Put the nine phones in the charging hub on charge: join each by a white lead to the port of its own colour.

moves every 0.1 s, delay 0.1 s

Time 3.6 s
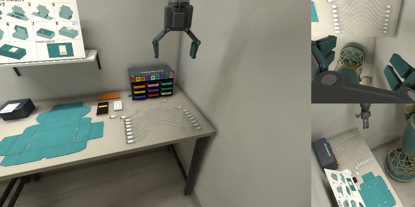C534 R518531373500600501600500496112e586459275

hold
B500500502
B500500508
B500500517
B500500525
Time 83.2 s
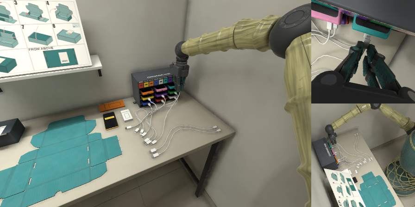C534 R538598444500600500591500541011e584509338

R497500505
R497500506
R496500507
R496500507
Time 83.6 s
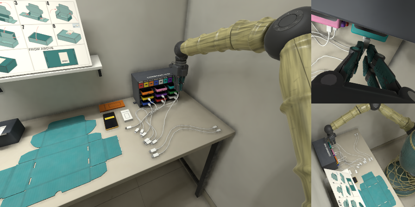C534 R537598446501600499591500541012e582510340

R497500505
R497500505
Re503503501
hold
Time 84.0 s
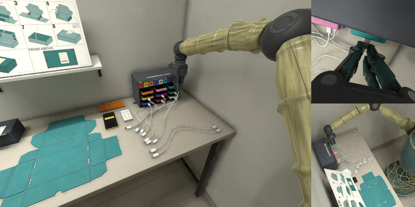C534 R537598447501600499591500541011e582511341

hold
R498500503
R498500502
R499500500
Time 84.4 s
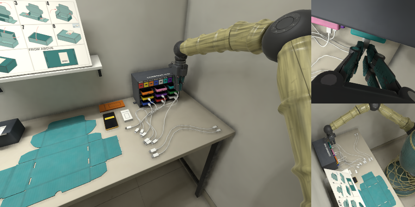C534 R537598446501600499591500541011e583511340

R499500499
R499500499
R500500499
hold
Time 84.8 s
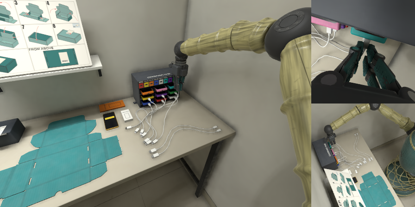C534 R537598446500600500591500541011e584510339

hold
R501500499500500500510
hold
R500499500
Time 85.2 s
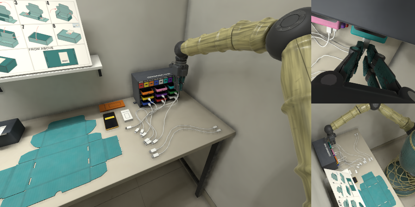C534 R538598446500600500591500541022e584510339

hold
R500496498
R501489495
R506484486
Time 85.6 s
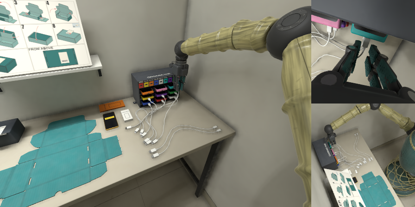C534 R538595444500600500591500541022e585509338

R512484473
R518490464499502500500
R522496460499507500500e530477472
R525502459500516500510e529477470
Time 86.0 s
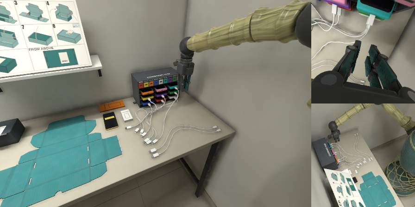C534 R546592428500600501594500533022e595499327

R528506458500526500500
R528507459499533500500
R526508462499536500500
R525508464499537500500e505478472
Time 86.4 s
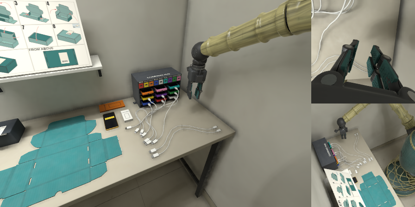C534 R557595413500600501600500491032e602487313

R525508464499537500500e503479473
R525508465499537500500e498478474
R525509465499537500500e493478475
R523513465500536499500e490480478
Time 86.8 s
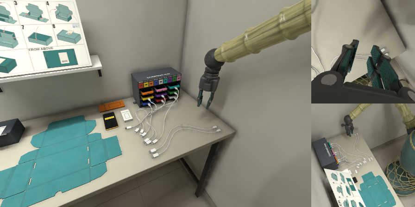C534 R570600395499600501574501433032e602477301

R523518466500534499500
R519525472499529500500
R511532484499521500500
R505533494499512499500
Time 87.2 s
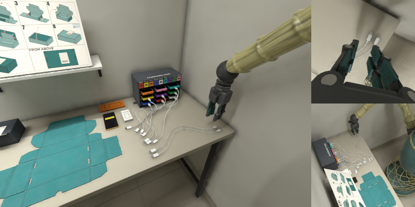C534 R576613385500600500543500410032e596473298

R501527499500505499500
R500515500
R500506499
hold
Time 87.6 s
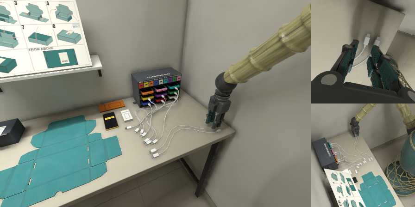C534 R577619385500600500541500409032e594475302

hold
hold
hold
R500504500499500500486e505504503
R500509500
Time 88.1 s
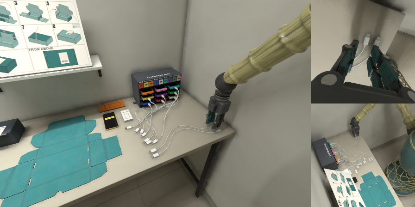C534 R577619385500600500541500409027e595476303

R500511501500499500500
R499509500
R499508499
R500509500
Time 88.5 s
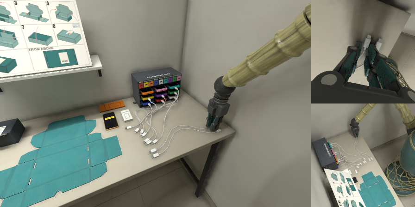C534 R577624385500600500542500409018e595478306

R500506500
hold
hold
R500499500500500500482
